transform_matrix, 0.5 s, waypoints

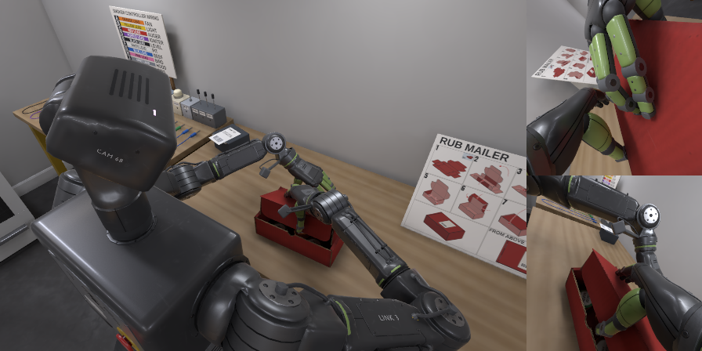R 456 -1 109, 6 28 -96, 64 73 26, 96, tips 16 -10 123, 21 109 123, 4 107 125, -13 107 122, -28 105 102. L 577 5 70, 16 -12 -98, -8 99 -14, 96, tips 16 8 123, 21 -106 124, 4 -107 125, -13 -107 121, -28 -104 102. Base. Camera -102 -349 797, 60 49 -64, 59 -80 -6
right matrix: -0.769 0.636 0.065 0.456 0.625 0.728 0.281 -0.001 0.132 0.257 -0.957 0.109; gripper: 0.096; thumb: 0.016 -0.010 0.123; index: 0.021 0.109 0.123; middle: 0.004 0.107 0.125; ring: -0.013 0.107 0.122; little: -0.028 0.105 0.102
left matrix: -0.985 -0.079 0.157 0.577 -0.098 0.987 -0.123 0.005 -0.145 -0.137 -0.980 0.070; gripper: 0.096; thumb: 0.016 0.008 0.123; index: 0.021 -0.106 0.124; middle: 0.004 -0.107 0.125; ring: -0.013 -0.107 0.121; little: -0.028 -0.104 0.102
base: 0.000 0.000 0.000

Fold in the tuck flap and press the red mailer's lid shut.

right matrix: -0.752 0.657 -0.054 0.446 0.646 0.750 0.141 0.000 0.133 0.071 -0.989 0.097; gripper: 0.090; thumb: 0.012 -0.006 0.123; index: 0.022 0.099 0.127; middle: 0.005 0.105 0.126; little: -0.028 0.104 0.102
left matrix: -0.985 -0.078 0.155 0.576 -0.098 0.987 -0.126 0.005 -0.143 -0.139 -0.980 0.068; thumb: 0.019 0.008 0.123; index: 0.022 -0.104 0.124; middle: 0.004 -0.106 0.125
